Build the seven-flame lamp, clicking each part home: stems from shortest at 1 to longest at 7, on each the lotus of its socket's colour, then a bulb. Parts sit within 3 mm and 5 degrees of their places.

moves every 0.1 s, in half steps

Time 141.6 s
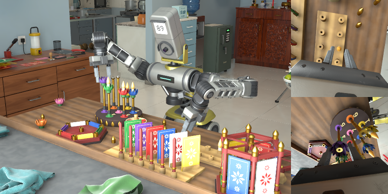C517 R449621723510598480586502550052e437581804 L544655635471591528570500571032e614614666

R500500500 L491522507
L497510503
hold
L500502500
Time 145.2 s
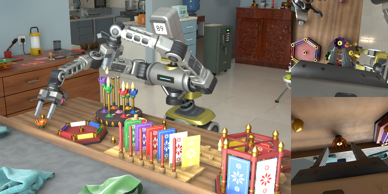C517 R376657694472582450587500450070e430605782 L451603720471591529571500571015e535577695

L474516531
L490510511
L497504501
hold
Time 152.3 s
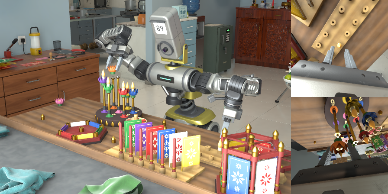C517 R458609737471582451587500450051e439583824 L578648609480598506525500597032e619613669

hold
hold
hold
R501512498500498500500
R501522498
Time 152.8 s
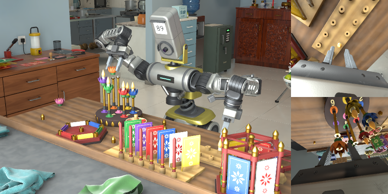C517 R458610737472582450587500451051e439583824 L578648609480598505525500597032e619613669

R499526497
R500524500
R500524500
R500528500
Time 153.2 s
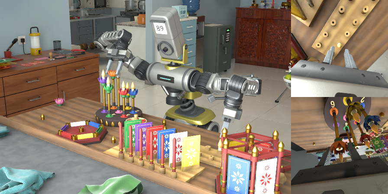C517 R458614737471581449587500451051e437585825 L578648610480598505525500597032e619613669

R500528500
R498538499
R498538499
hold
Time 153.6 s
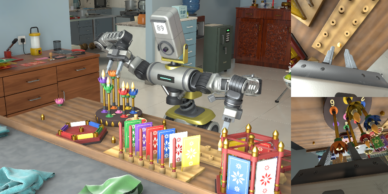C517 R458614737470580448587500451051e437586825 L578648610480598505525500597032e619613669

hold
hold
L492522499
R498534499 L487542502
R498520499 L489548502
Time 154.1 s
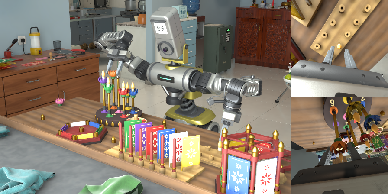C517 R458614737470580448587500451051e437586825 L577653610480598505525500597032e620614669

R498506499 L489540500
R500502500 L494526500
L497510501
L499502502
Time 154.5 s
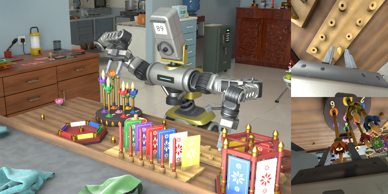C517 R458614737472582450587500451051e437586825 L576658610480598505525500597032e621616670

hold
hold
R500502500502500501516 L500502500500500500468
hold
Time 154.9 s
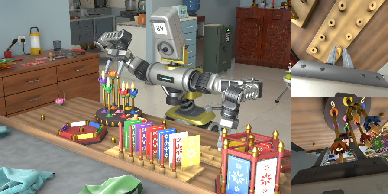C517 R458615737472582450587500451067e437585825 L575659610480598505525500597015e621616670

hold
hold
R500496500 L500496500
R504474506 L500474500e494484498
R505452515 L497448501
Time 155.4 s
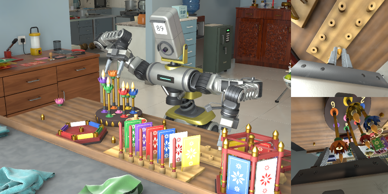C517 R458613737472582450587500451067e438585824 L575657610480598506525500597015e620615670

R492452529501500498500 L486442516
R474468537503498497500e500514534 L468450535
R446484549505494498500e494536547 L450454554
R423494555508494496504e489552549 L440456565
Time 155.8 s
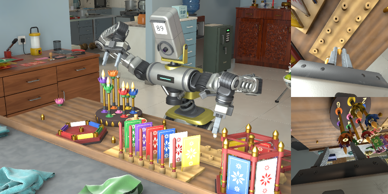C517 R453605745474583451588500453067e438588831 L569645617480598505525500597015e620612670

R409506556508494495500e488560545 L434460572
R407512551510492495500e490556539 L431462573
R406518549510492497500e493550531 L433464574
R406522547510492497500e496542524 L433464574
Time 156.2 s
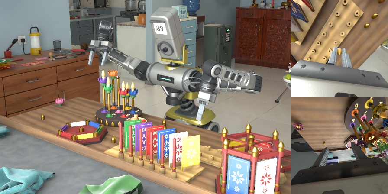C517 R436606755479587455590499457071e436600840 L557638631480598505525500597015e619609670

R407530545512492496500e496536518 L430464575
R406534542512492496500e496530511 L430466575
R409542539512492496500e498524510 L431468573
R412546538512492496500 L432468575
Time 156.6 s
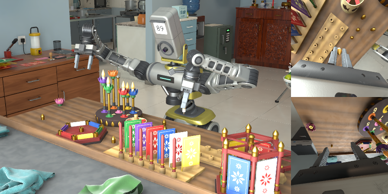C517 R413614766486592462593499463071e435607843 L540629649480598505525500597015e614602669

R414552537511492498500 L430468575
R415560535513492498500 L430470575e455450501
R420566533513492498500 L430470575e452448504
R426572528511494498500 L432470575e447450506
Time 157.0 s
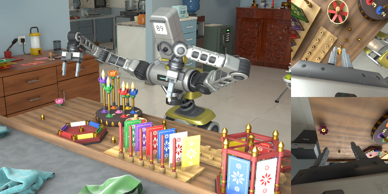C517 R395627774491595470595500469071e434610843 L525622665480598505525500597015e604591669

R433580527510494497500 L430472575e442452509
R441586523510494497500 L430472575e438452514
R451588518509496499500 L430470575e434452517
R461584514509496499500 L430472575e432454522
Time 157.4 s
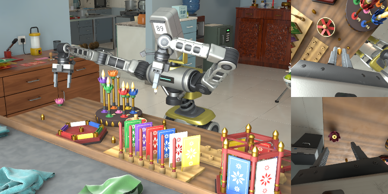C517 R382645779494597477596500473071e433613841 L510616682481598505525500597015e590581672

R476568508 L430472575e431456526
R488548504502498501500 L430472575e429460532
R497524503502500501500 L430474575e426464535
L430476577e426468539
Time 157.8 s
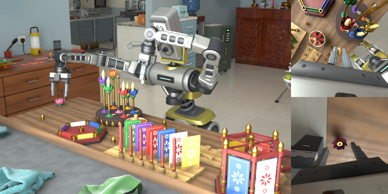C517 R378656780495598480597500475071e432615841 L495610698480598505525500597015e575572679

L430476577e424472545
L430474575e425478549
L430476575e425482554
L430478577e425486560
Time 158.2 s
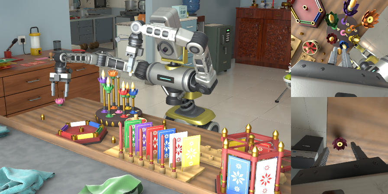C517 R378656780495598480597500474071e432615841 L480605714481598505525500597015e558567690

L430478577
L430480575
L434486572
L440492565
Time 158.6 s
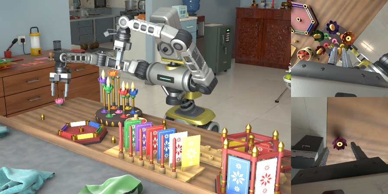C517 R378656780495598480597500474071e432615841 L465601731481598505525500597015e541566705

L455500548
L472506530
R501500498 L487504512
hold
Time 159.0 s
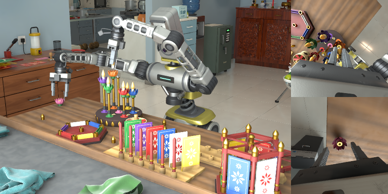C517 R378656780495598480597500474071e432615841 L458601738480598505525500597015e534569712

L500500500
hold
hold
L500512500
L500522500500502500500
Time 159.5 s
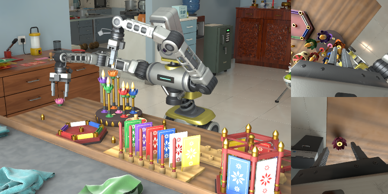C517 R378656780495598480597500474071e432615841 L458602739480598505525500597015e534569712

L499526497
L499524497
L500526500
L500528500
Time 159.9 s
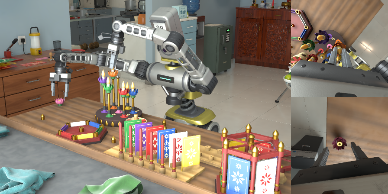C517 R378656780495598480597500474071e432615841 L458607739480598506526500597015e535569709

L501528498e503498497
L500534500
L498536499
L498536499
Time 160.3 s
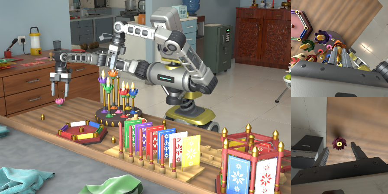C517 R379656780495598480597500474071e432615841 L458607739477597506525500597015e536568709

hold
hold
R498520495
R497538490 L499532497
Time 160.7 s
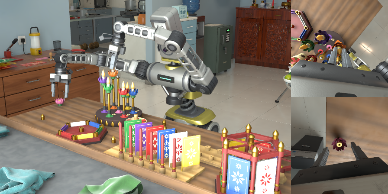C517 R379659780494598480597500474071e432616841 L458607739477597506525500597015e536568709

R495542490 L499518497
R497534490 L501504498
R498520495 L501500498
R499508497
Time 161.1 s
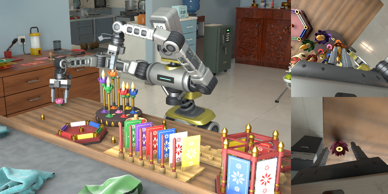C517 R378665778495598480597500474071e432617840 L458607739480598506526500597015e535569709

L501500498
hold
R500502500500500500460 L501500498498500499510
R500502500500500500460
R500500500500500500460
